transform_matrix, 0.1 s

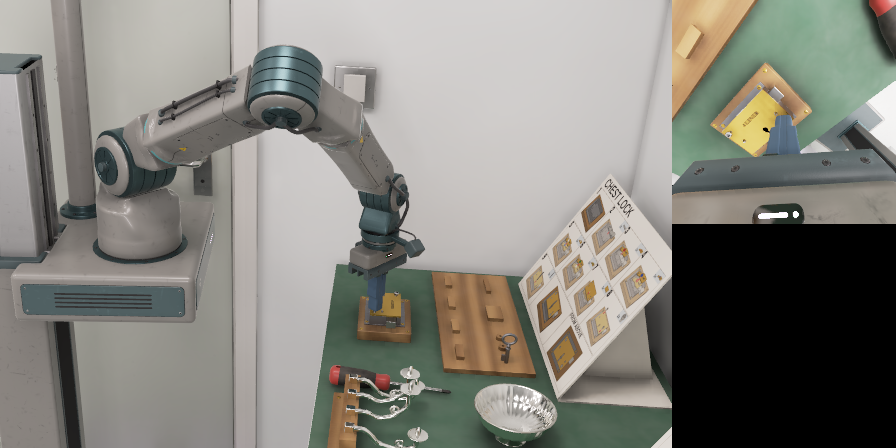R 487 -9 62, 0 0 -100, -72 -70 0, 0. Base. Camera 328 -1328 779, 6 92 -39, 100 -4 4
matrix: 0.697 -0.717 0.004 0.487 -0.717 -0.697 -0.002 -0.009 0.004 -0.002 -1.000 0.062; gripper: 0.000
base: 0.000 0.000 0.000

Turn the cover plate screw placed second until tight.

matrix: 0.230 -0.973 0.004 0.487 -0.973 -0.230 0.004 -0.009 -0.003 -0.005 -1.000 0.056
